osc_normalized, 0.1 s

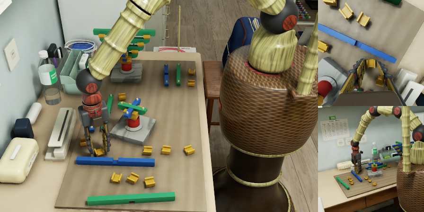R 676 218 55, 0 0 -100, 92 38 0, 42. Camera 493 1158 955, -3 -79 -61, -100 4 0

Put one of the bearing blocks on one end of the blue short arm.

[0.004, -0.003, -0.021, 0.000, 0.000, 0.000, 0.37]
